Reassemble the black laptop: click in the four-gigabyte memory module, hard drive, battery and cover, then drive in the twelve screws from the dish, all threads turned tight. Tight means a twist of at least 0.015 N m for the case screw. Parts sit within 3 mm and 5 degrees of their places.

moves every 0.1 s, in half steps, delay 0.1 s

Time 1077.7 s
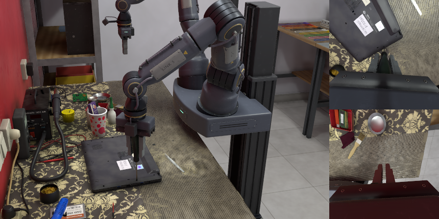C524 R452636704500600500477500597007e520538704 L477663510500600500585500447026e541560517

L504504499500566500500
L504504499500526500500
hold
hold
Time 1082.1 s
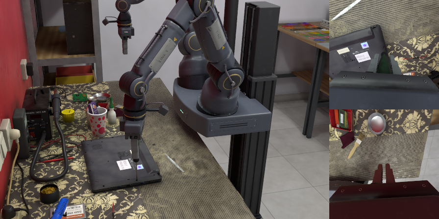C524 R452637704500600500477500597007e519538704 L476663510501600500473500404026e522549540

L504510501500614500500
L504510501502612502500
L504510499502612500500
L502510502502614500500
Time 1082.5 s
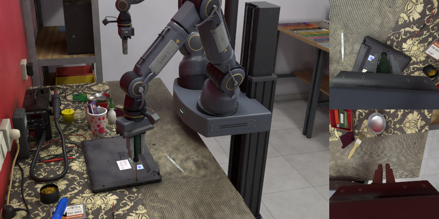C524 R452637704500600500477500597007e519538704 L476663510500600500411500455026e527550535

L502510502500614500500
L504510501500616500500
L504510501502616500500
L504510501502614500500
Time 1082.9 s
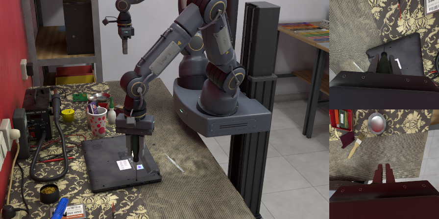C524 R452637704500600500477500597007e519538704 L476663510500600500407500536026e530551531

L504510501500614500500
L504510501500616500500e514516475
L504510501500616500500e514516473
L504510499500614500500e512516476
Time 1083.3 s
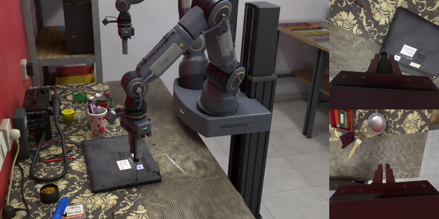C524 R452637704500600500477500597007e520538704 L476663510500600500463500593026e533553527

L504510499500616500500
L504510499500614500500
L504510501500616500500
L504510501500616498500
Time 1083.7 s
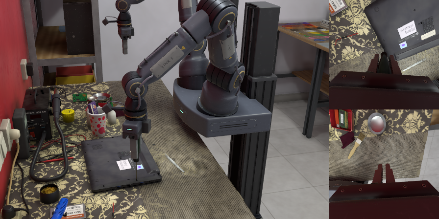C524 R452636704500600500477500597007e520538704 L476663510500600500544500590026e536555524

L504510499500616500500
L504510499500614500500
L504510499500618500500
L504510499500616500500e512522474
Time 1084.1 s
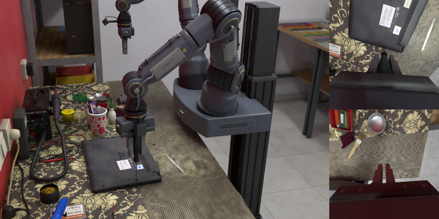C524 R452636704500600500477500597007e520538704 L476663510500600500596500528026e538558521

L504510499500614500500e514524473
L504510499500616500500
L504510499500616500500
L504510499500606500500
